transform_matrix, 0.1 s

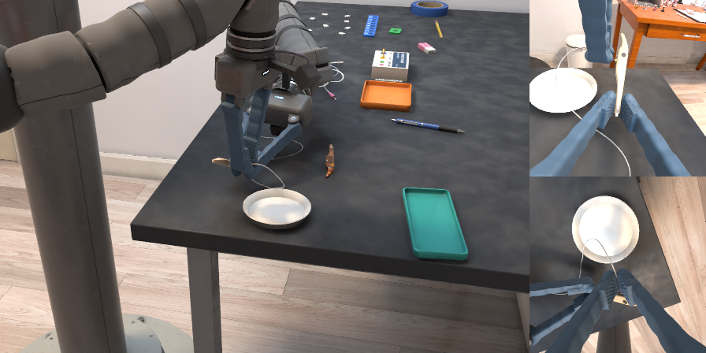R 479 -105 79, -7 0 -100, -2 -100 0, 0. L 446 -50 37, -1 -94 -35, -100 1 0, 6. Camera 870 -792 487, -40 78 -48, 89 46 0
right matrix: 0.997 -0.024 -0.074 0.479 -0.024 -1.000 -0.001 -0.105 -0.074 0.003 -0.997 0.079; gripper: 0.000
left matrix: -0.006 -1.000 -0.008 0.446 -0.348 0.010 -0.938 -0.050 0.938 -0.002 -0.348 0.037; gripper: 0.006

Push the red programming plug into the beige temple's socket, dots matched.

right matrix: 0.997 -0.024 -0.074 0.486 -0.024 -1.000 -0.001 -0.104 -0.074 0.003 -0.997 0.080
left matrix: -0.014 -1.000 -0.023 0.448 -0.393 0.027 -0.919 -0.048 0.919 -0.004 -0.394 0.037; gripper: 0.000
